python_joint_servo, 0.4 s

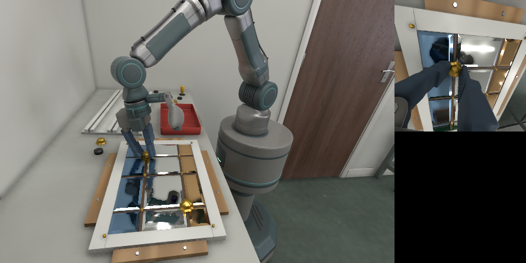R joints -28 30 98 8 60 -55, 479 271 33, -19 4 -98, -96 20 20, 22. Torso joints 44. Base. Camera 440 808 405, -17 -86 -48, -99 15 8
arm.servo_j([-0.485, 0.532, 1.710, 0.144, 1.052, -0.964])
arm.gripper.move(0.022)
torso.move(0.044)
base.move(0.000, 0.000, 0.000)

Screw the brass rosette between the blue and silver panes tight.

arm.servo_j([-0.460, 0.468, 1.823, 0.265, 0.853, -0.131])
arm.gripper.move(0.000)
